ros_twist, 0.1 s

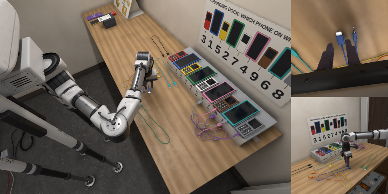R 635 -57 36, 0 0 -100, -94 34 0, 27. Base. Camera 458 -583 737, 15 55 -82, 89 -44 -13

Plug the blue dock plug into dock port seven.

twist: {linear: {x: -0.003, y: -0.002, z: -0.061}, angular: {x: 0.04, y: -0.01, z: 0.04}}
gripper: {position: 0.027}
cmd_vel: {linear: {x: 0.000, y: 0.000}, angular: {z: 0.00}}
